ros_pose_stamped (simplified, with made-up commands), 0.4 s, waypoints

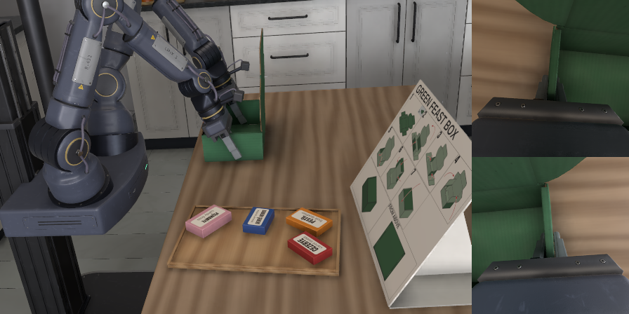R 454 -2 24, 41 0 -91, 1 -100 0, 13. L 453 237 22, 40 1 -91, 1 -100 0, 9. Base. Camera 616 -1375 699, -11 89 -45, 99 8 -8
right_pose: {position: {x: 0.4544, y: -0.0017, z: 0.0238}, orientation: {x: -0.978, y: -0.004, z: -0.209, w: 0.000}}
right_gripper: {position: 0.0129}
left_pose: {position: {x: 0.4530, y: 0.2374, z: 0.0220}, orientation: {x: -0.978, y: -0.005, z: -0.206, w: 0.002}}
left_gripper: {position: 0.0094}
base: {forward: 0.0000, left: 0.0000, turn_left: 0.000}

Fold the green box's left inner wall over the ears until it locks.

right_pose: {position: {x: 0.4305, y: -0.0058, z: 0.0769}, orientation: {x: -0.977, y: -0.009, z: -0.214, w: -0.002}}
right_gripper: {position: 0.0333}
left_pose: {position: {x: 0.4547, y: 0.2333, z: 0.0231}, orientation: {x: -0.977, y: -0.006, z: -0.215, w: 0.000}}
left_gripper: {position: 0.0000}
base: {forward: 0.0000, left: -0.0001, turn_left: 0.000}
